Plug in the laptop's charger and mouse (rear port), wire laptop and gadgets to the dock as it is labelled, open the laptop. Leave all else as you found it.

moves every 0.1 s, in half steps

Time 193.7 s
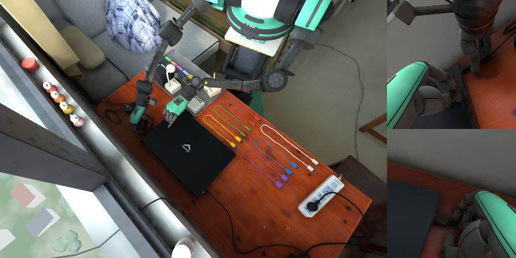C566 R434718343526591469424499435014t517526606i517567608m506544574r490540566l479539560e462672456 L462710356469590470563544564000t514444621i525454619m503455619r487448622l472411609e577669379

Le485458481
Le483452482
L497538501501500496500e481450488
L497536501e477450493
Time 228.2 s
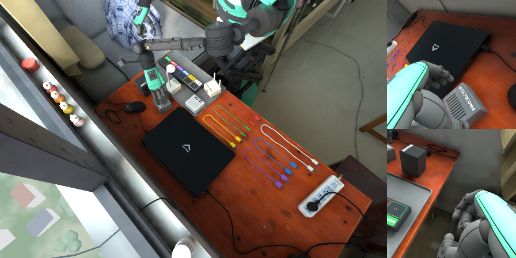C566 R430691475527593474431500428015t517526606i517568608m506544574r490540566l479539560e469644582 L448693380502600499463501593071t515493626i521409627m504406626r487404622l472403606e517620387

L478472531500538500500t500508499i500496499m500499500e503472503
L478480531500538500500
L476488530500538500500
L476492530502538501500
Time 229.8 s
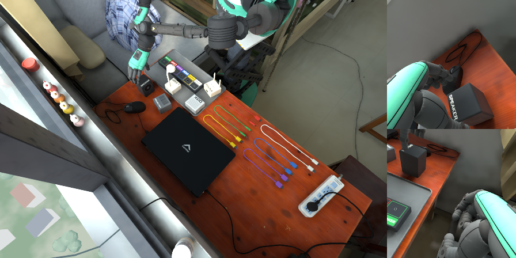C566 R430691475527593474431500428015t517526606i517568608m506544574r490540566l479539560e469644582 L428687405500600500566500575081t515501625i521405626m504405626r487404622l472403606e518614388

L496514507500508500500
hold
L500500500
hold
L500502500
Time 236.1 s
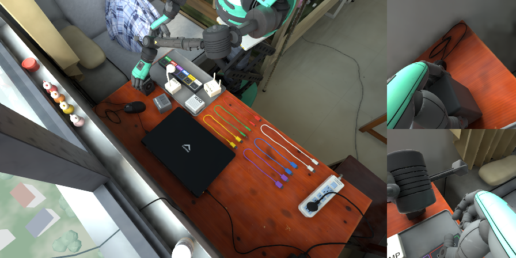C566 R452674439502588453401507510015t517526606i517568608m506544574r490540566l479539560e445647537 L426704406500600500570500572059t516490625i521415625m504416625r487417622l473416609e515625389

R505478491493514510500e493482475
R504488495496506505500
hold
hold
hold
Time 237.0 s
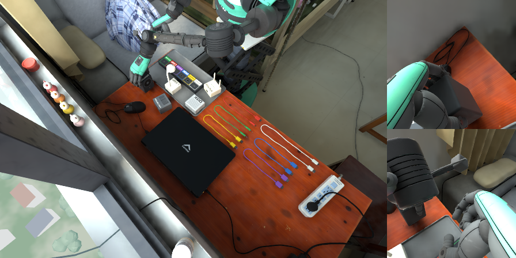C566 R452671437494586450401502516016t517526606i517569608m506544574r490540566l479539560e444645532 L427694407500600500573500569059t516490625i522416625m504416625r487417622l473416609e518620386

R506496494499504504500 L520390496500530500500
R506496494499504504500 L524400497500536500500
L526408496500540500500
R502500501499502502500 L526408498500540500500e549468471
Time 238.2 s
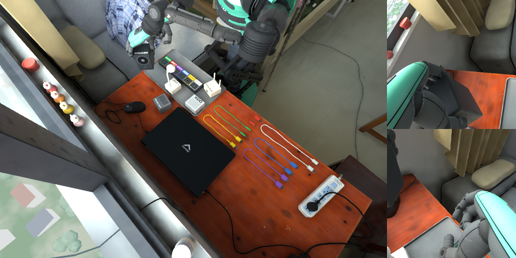C566 R453671436490586449402500520016t517526606i517569608m506544574r490540566l479539560e444646529 L442652405499600500600501493059t516490625i522416625m504416625r487417622l473416609e544609369

L526498496498538499500e519514487
L526498496498538499500e521512488
L526498498500540500500
L524498497500540500500
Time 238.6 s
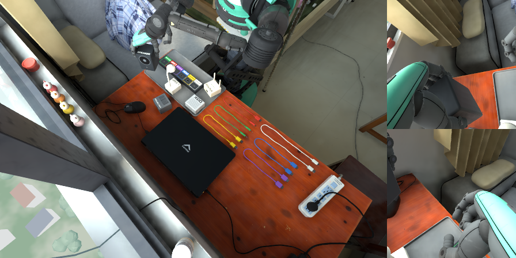C566 R453670436490586449402500520016t517526606i517569608m506544574r490540566l479539560e444646529 L447652404499600500594501465059t516490625i522416625m504416625r487417622l473416609e548613367

L524498497500540500500
L525498495500538500500
L526498496498538499500
L526496498498540499500
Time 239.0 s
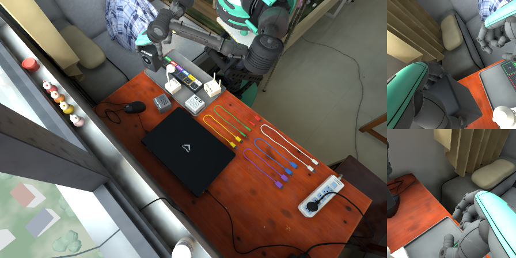C566 R453671436490586449402500520016t517526606i517569608m506544574r490540566l479539560e444646529 L451652403499600500582501443059t516490625i522416625m504416625r487417622l473416609e550617365

L524498497501540498500
L524498497501540498500e498510499
L526498498500540500500e496504501
L526498498498538499500e496506501
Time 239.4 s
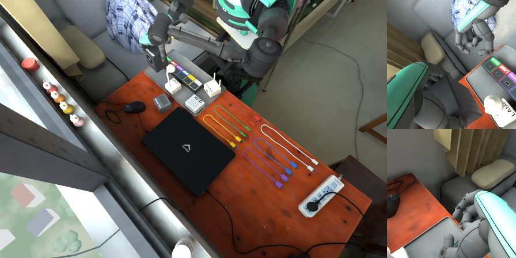C566 R453671436490586449402500520016t517526606i517569608m506544574r490540566l479539560e444646529 L457652402499600501559501419059t516490625i522416625m504416625r487417622l473416609e549620365

L526500498498538499500e493506502
L524502497500540500500e493508502
L524498497500540500500
L524502497501538498500
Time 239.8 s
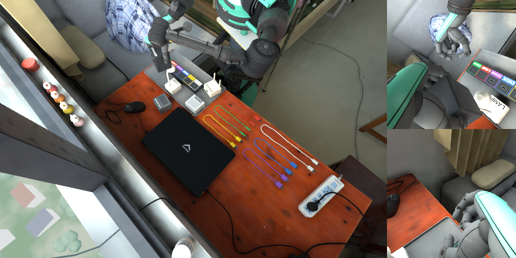C566 R453671436490586449402500520016t517526606i517569608m506544574r490540566l479539560e444646529 L462653402499600501534501406059t516490625i522416625m504416625r487417622l473416609e547621365

L523500499500538500500
L526502498498540499500
L526500498498540499500
L524500497500538500500
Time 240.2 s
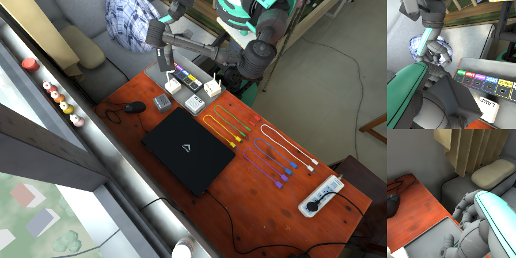C566 R453671436490586449402500520016t517526606i517569608m506544574r490540566l479539560e444646529 L468653401499600500506500400059t516490625i522416625m504416625r487417622l473416609e545623366

L520500498500530500500e492496504
L515500498500522500500
hold
Lt504442476r501510499l499502500
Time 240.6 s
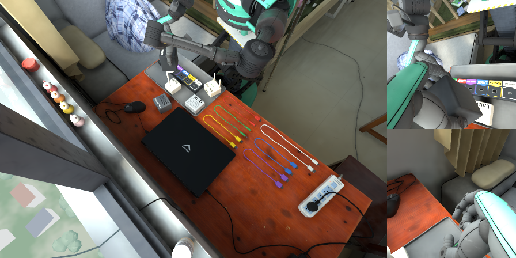C566 R453671436490586449402500520016t517526606i517569608m506544574r490540566l479539560e444646529 L471654401499600501489501401059t516490625i522416625m504416625r487417622l473416609e544623366

L500496500498500499500
hold
L501498503500500500500
L501498503l500502500
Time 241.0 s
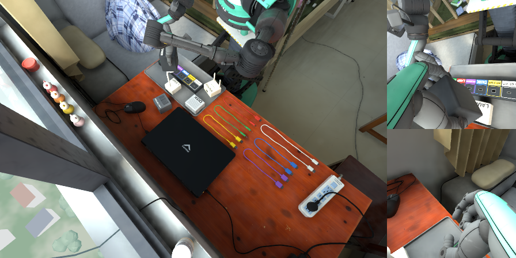C566 R453671436490586449402500520016t517526606i517569608m506544574r490540566l479539560e444646529 L471654401500600500489500401059t516490624i522416625m504416625r488417622l473417609e544623366

B499503501
B497509503
Ll500503500 B496516505
B494523508
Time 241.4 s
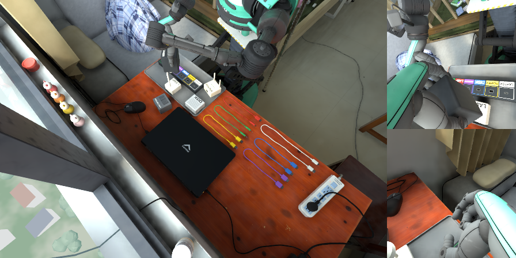C566 R456671433491586449402500519016t517526606i517569608m506544574r490540566l479539560e446646526 L473654398500600500489500401059t516490624i522416625m504416625r488417622l473418609e547623364

B492529510
B490534512
B488539513
B487543515
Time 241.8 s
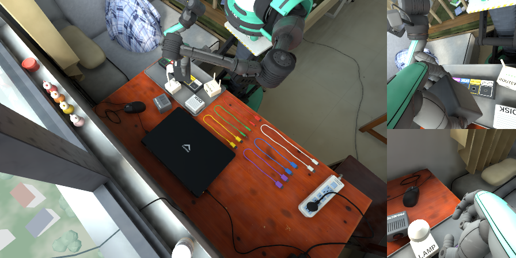C566 R467671422492586449401500516016t517526606i517569608m506544574r490540566l479539560e456646512 L485654387500600500492500400059t516490624i522416625m504416625r488417622l473418609e562623354

B486547517
B485551518
Ll501504501 B484554519
B484556519
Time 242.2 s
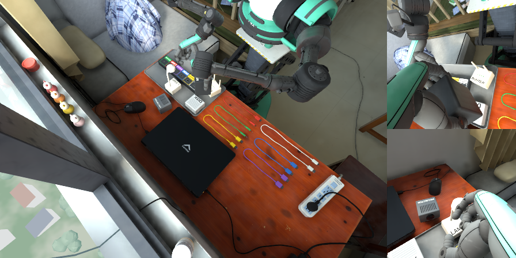C566 R489671401495586449401500510016t517526606i517569608m506544574r490540566l479539560e471646492 L509654367500600501498501400059t516490624i522416625m504416625r488417622l473418609e585623340

B483556520
Ll500502500 B483556519
B483556519
B484555519
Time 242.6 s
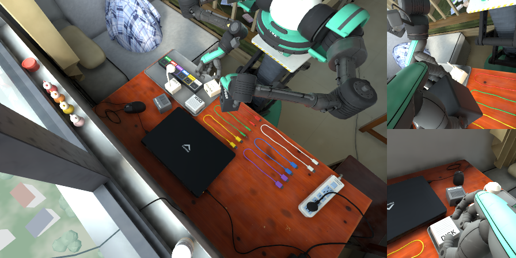C566 R510671383497586449400500505016t517526606i517569608m506544574r490540566l479539560e490646471 L532654350500600501503501400059t516490625i522416625m504416625r488417622l473418609e613623325

B485552519
B486549517
B486545516
B488541514
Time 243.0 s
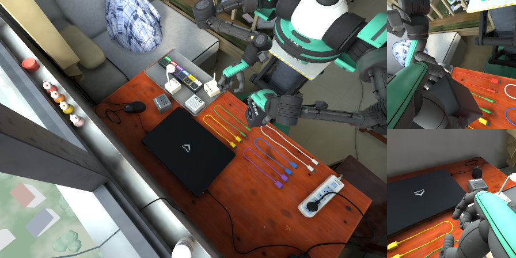C566 R532671365500586449400500500016t517526606i517569608m506544574r490540566l479539560e507646453 L556654334499600501508501400059t516490624i522416625m504416625r488417622l473418609e637623314

B489536513
B491531511
B493525509
B495519506
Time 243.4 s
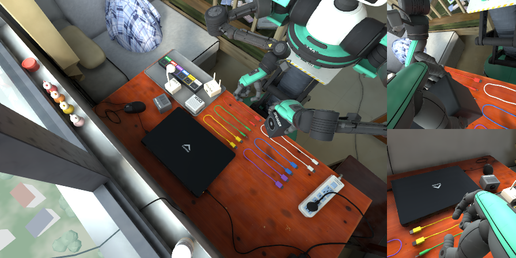C566 R550670353502586449400500496016t517526606i517569608m506544574r490540566l479539560e519646442 L575654323499600501512501401059t516490624i522416625m504416625r488417622l473418609e653623307

B496513504
hold
hold
hold
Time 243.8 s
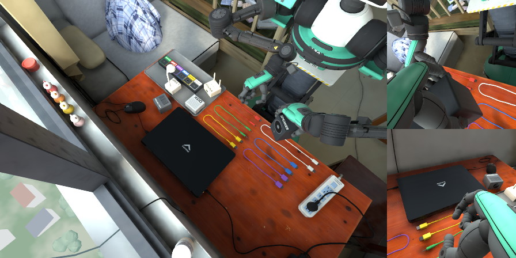C566 R553670351502586449400500496016t517526606i517569608m506544574r490540566l479539560e522646439 L579654321499600501513501401059t516490624i522416625m504416625r488417622l473418609e657623306

hold
hold
hold
R503520499 L504514499l501503500
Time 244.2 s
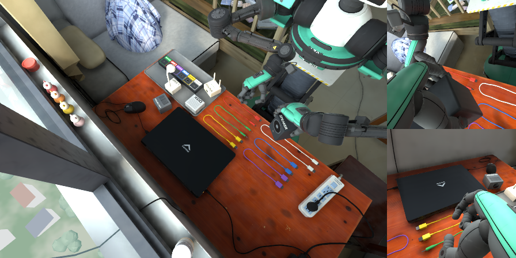C566 R553671351502586448400500495016t517526606i517569608m506544574r490540566l479539560e521646440 L578654321500600501513501401059t516490624i522416625m504416625r488417622l473418609e657623306

R503544499 L503532499
R503568499 L503548497
R504578499e506528508 L506554495
R507586498e506528506 L506560495
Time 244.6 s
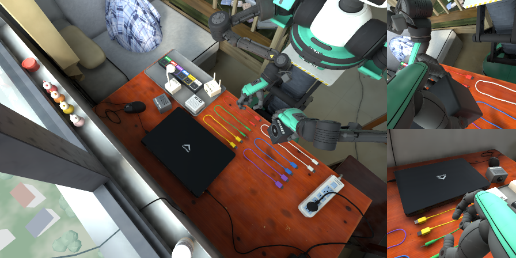C566 R553683351502586449400500496016t517526606i517569608m506544574r490540566l479539560e523651441 L579663321500600500513501401059t516490624i522416625m504416625r488417622l473418609e659627305

R507586498 L506562495
R505586497500498500500 L506562495
R505582497 L506556495e511518499
R504566499 L505544497e511512499
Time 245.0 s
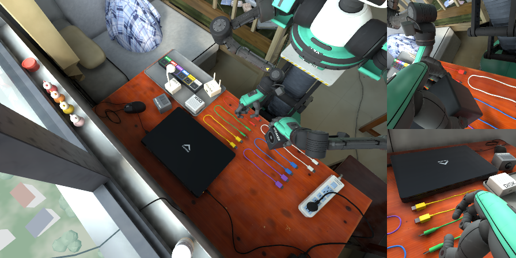C566 R555701350503586449400500495016t517526606i517569608m506544574r490540566l479539560e525658442 L580677320500600501513501401059t516490624i522416625m504416625r488417622l473418609e661632305

R504548499 L504532499e506510500
R502526501 L502518501e502506501
hold
hold
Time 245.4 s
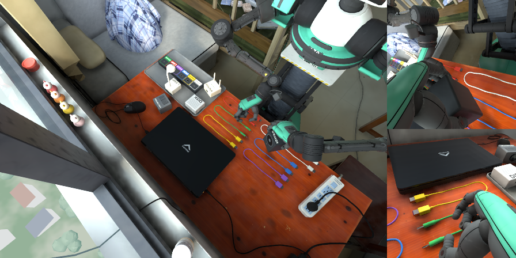C566 R555708350503586449400500495016t517526606i517569608m506544574r490540566l479539560e526660442 L580682319499600501513501401059t516490624i522416625m504416625r488417622l473418609e661633305

L502496501
hold
hold
R500498500
R500496500
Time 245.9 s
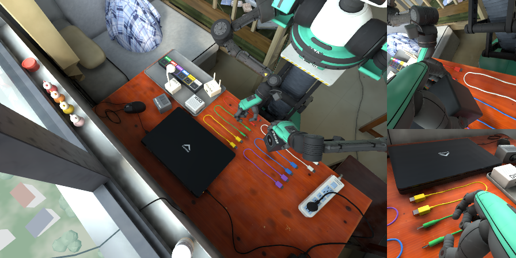C566 R555708350503586449400500495016t517526606i517569608m506544574r490540566l479539560e526660442 L581681319500600501513501401059t516490624i522416625m504416625r488417622l473418609e661633305

hold
hold
hold
R508506494500498500500
R515512486
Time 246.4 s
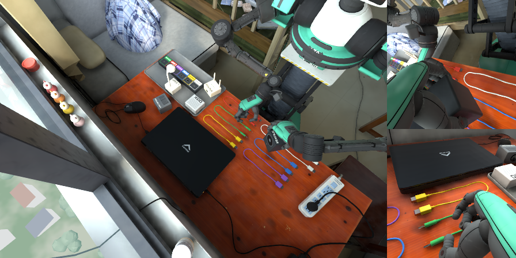C566 R556708349503586449400500494016t517526606i517569608m506544574r490540566l479539560e526660441 L581681319500600501513501401059t516490624i522416625m504416625r488417622l473418609e661633305

R521522479500496500500
R521528479499494502500
R515528486e508510481
R508524494e504506489
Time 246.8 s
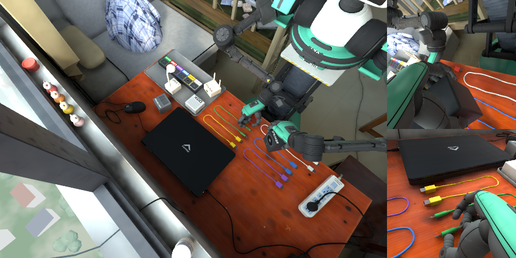C566 R560714345504586449400499491016t517526606i517569608m506544574r490540566l479539560e528663437 L581682319500600501513501401059t516490624i522416625m504416625r488417622l473418609e661633305

R503520499e503504497
R499518502
R499512502
R499508502
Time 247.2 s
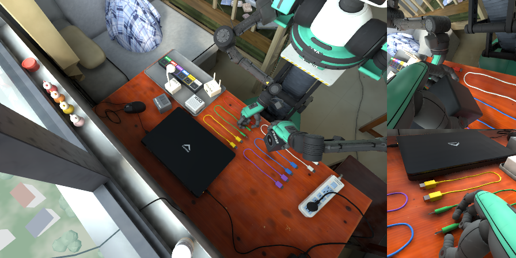C566 R560718345504586448400500491016t517526606i517569608m506544574r490540566l479539560e529664437 L581681319499600501513501401059t516490624i522416625m504416625r488417622l473418609e661633305

R500504500
R500504500
hold
hold
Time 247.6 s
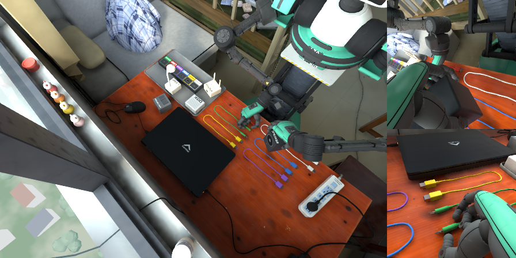C566 R560718345504586448400500491016t518525606i517569608m506544574r490540566l479539560e529665437 L581681319500600501513501401059t516490624i522416625m504416625r488417622l473418609e661633305

Rt498499501
hold
hold
Rt498500500
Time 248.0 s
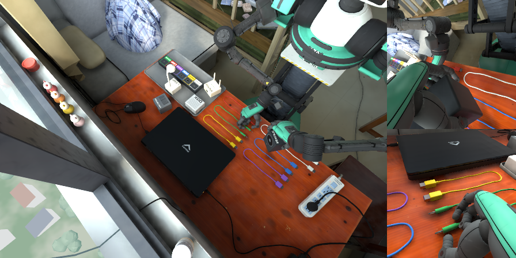C566 R560718345504586449400500491017t518525607i517569608m506544574r490540566l479539560e529665437 L581681319500600501513501401059t516490624i522416625m504416625r488417622l473418609e661633305

hold
R501502503500496500500
R501500503500484500500t498500500
R499500502500472500500
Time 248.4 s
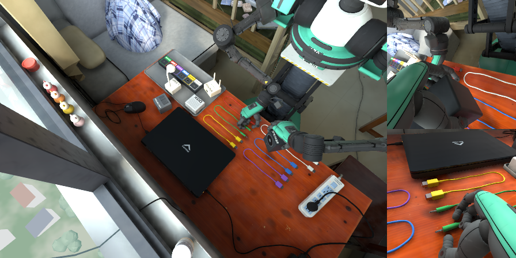C566 R560718345509586449401500484017t517524607i517569608m506544574r490540566l479539560e528664438 L581681319499600501513501401059t516490624i522416625m504416625r488417622l473418609e661633305

R497500501499468502500t498501500
R497500501499468502500t498501500
R500500500500466500500e483474528
R498500499500466500500t498501499
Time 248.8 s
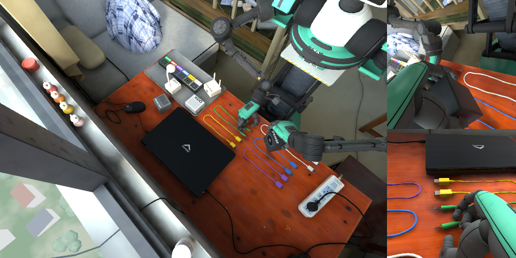C566 R560718345520586453408500461017t516525607i517569608m506544574r490540566l479539560e525659445 L581681319500600501513501401059t516490624i522416625m504416625r488417622l473418609e661634305

R498500499500468500500
R500500500500468500500
R500500500500468500500
R497498501500468500500t499501500e490474520
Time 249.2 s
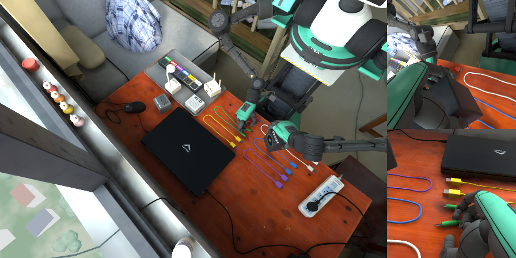C566 R561718346530586459419500441017t516525606i517569608m506544574r490540566l479539560e523655450 L581681319499600501513501401059t516490624i522416625m504416625r488417622l473418609e662634305

R498500499500466500500
R498500499500470500500
R498500499498484499500
Rt500501500
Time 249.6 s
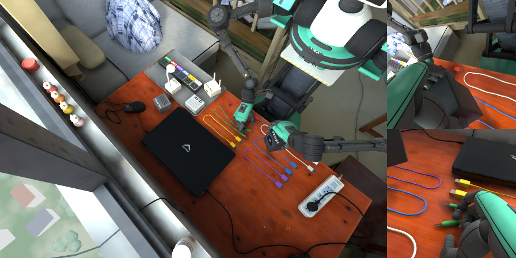C566 R561718346537586464430500428016t516525606i517569608m506544574r490540566l479539560e521651452 L581681319500600501513501401059t516490624i522416625m504416625r488417622l473418609e661634305

hold
R502500501500500500500
Rt501500500
hold
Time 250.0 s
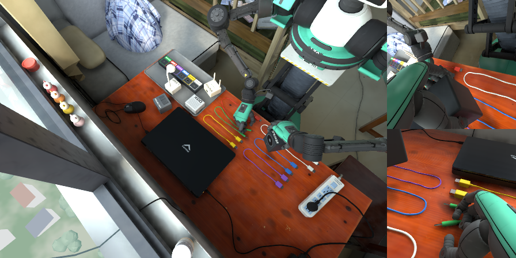C566 R561718346537586464430500428016t517526606i517569608m506544574r490540566l479539560e521651453 L581681319500600501513501401059t516490624i522416625m504416625r488417622l473418609e661634305

hold
hold
R500498500i500499500
hold
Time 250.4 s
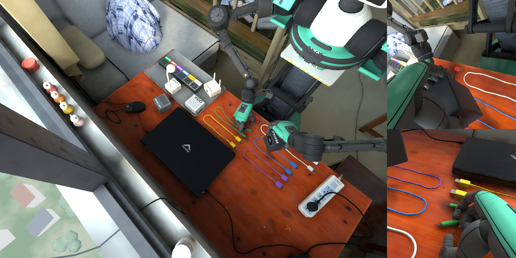C566 R561718346537586464430500428016t517526606i517569608m506544574r490540566l479539560e521651453 L581681319500600501513501401059t516490624i522416625m504416625r488417622l473418609e661634305

hold
hold
hold
Lt502442476i498536491l501504501
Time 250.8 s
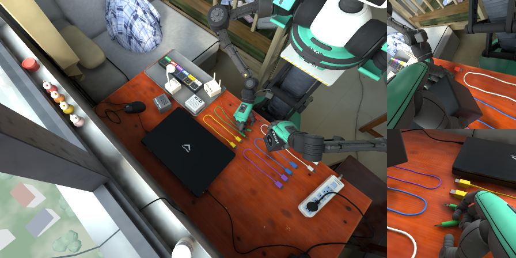C566 R561718346537586464430500428016t517526606i517568608m506544574r490540566l479539560e521651453 L581681319500600501513501401059t516490624i522416625m504416625r488417622l473418609e661634305

hold
hold
R500500500500490500500 Ll501501500
R499500497500478500500
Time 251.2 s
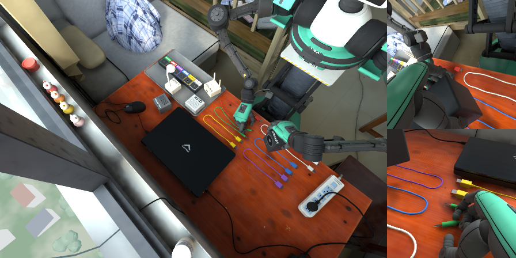C566 R561718346539586466434500425016t517526606i517568608m506544574r490540566l479539560e521650453 L581681319500600501513501401059t516490624i520416625m504416625r487418622l473418609e661634305

R497498495500468500500e493468496
R499500496500466500500
R499498496500466500500i500501500
R499500497500466500500
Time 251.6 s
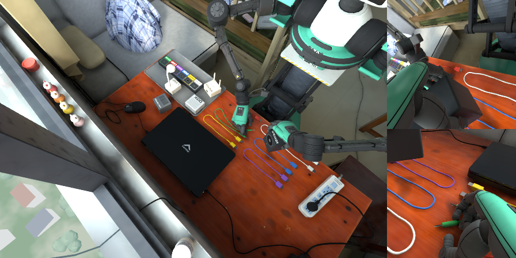C566 R561718345546586477454500411016t518526606i517569608m506544574r490540566l479539560e519644451 L581681319500600501513501401059t516490624i520416625m504416625r487418622l473418609e661633305

R499498496500466500500
R499498496500466500500e501420444
R497496495500474500500t499499500
hold
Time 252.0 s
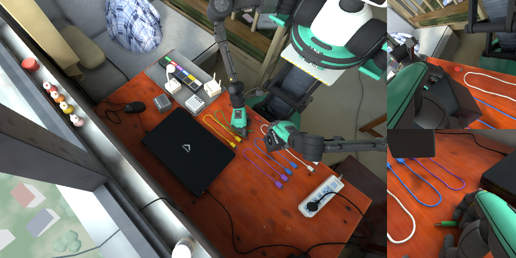C566 R560718344550586486473500404017t517525606i517569608m506544574r490540566l479539560e520630441 L581681319499600501513501401059t516490624i520416625m504416625r487418622l473418609e661633305

hold
hold
hold
hold
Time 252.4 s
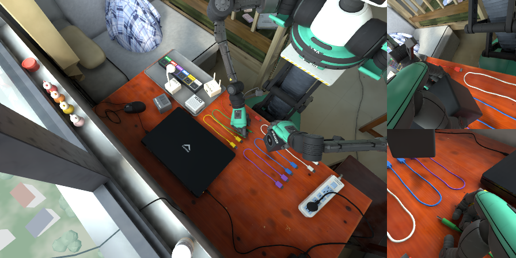C566 R560718345550586486473500404017t517525606i517569608m506544574r490540566l479539560e520628440 L580681319500600501513501401059t516490624i520416625m504416625r487418622l473418609e661633305

hold
R502500501
hold
hold
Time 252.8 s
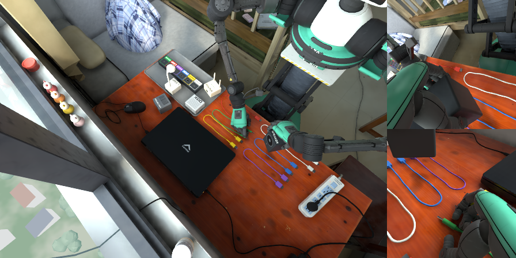C566 R560718345550586486473500404017t517525606i517569608m506544574r490540566l479539560e520628440 L581681319500600501513501401059t516490624i520416625m504416625r487418622l473418609e661633305

hold
hold
R506500502500514500500
R506502502500528500500i499499500
R499502504500536500500
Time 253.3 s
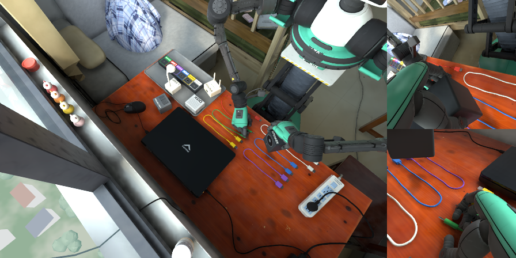C566 R562718344549586484467501406017t517525606i517569608m506544574r490540566l479539560e519638446 L581682319499600501513501401059t516490624i520416625m504416625r487418622l473418609e662633305

R497498501499534502500 Lt501442477
R500498500499522502500
hold
hold
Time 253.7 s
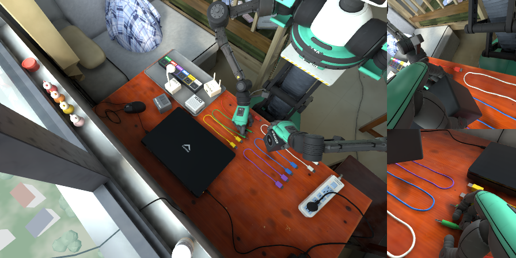C566 R561718344544586474449500414017t517525606i517568608m506544574r490540566l479539560e520646451 L581681319499600501513501401059t515490624i520416625m504416625r487417622l473418609e661633305

hold
hold
hold
Ll500503500
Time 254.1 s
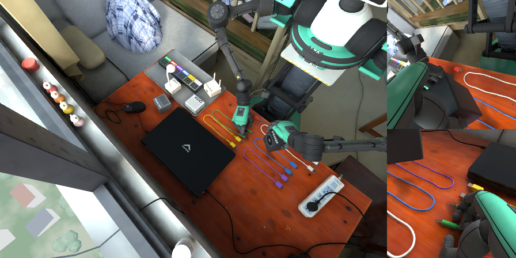C566 R561718344544586474450500414017t517525606i517568608m506544574r490540566l479539560e520646451 L581681319500600501513501401059t515490624i520416625m504416625r487417622l473418609e661633305

R503500499501500498500t501505500i501495500
R503500497
R503500499503498499500i501495500
Rt500502500i500495500
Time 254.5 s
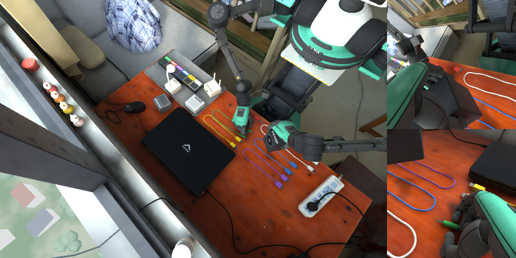C566 R561718344545586476450502413009t518529606i518563608m506544574r490540566l479539560e520646450 L581681319500600501513501401059t515490624i519416625m504416625r487417622l472418609e661633305

Ri500495500
Rt500502500i500495500
Rt500503500i501495500
Rt500504500i501495500
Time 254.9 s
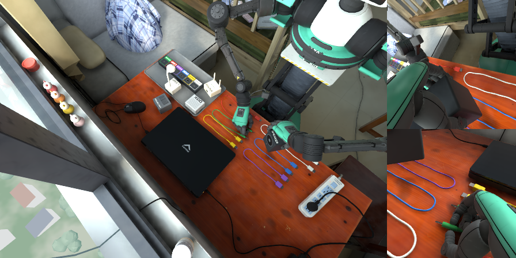C566 R561718344545586476450502413004t517532606i519557608m506544574r490540566l479539560e520645450 L581681319500600501513501401059t515490624i519416625m504416625r487417622l472418609e661633305

Rt500504500i501495500
Rt500504500i500495500
Rt500503500
Rt501505497i501494496m500500499r500500499l500500499
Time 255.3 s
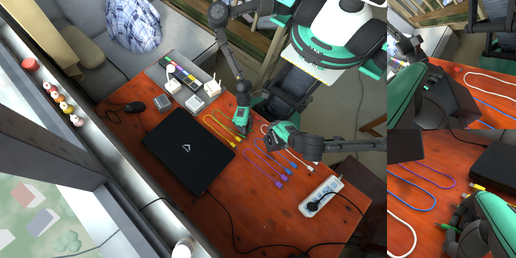C566 R561718344545586476450502413000t517535607i519554609m506544574r490540566l479539560e520645450 L581681319500600501513501401059t515490624i519416625m504416625r487417622l472418609e661633305

Rt502515490i504484488m500500497r500500497l500500498
Rt504524482i506477479l501500497
Ri506478480m500500497r500500497
Rt503519487i505481484m500500497r500500497l501501497
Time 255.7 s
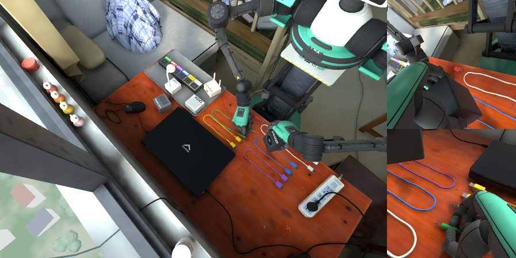C566 R561718344545586476450502413000t518536606i519554609m506544571r490540563l479539557e520645450 L581681319500600501513501401059t515490624i519416625m504416625r487417622l472418609e661633305

R500498500t502515491i504484488m500500497r500500497
R501482498500498500500t501512492i503486490m500500497r500500497l500500498
R498456493500496500500m500500497r500500497l500500498 Lt503442477i501535492m501517497l501504501
R492438479500486500500
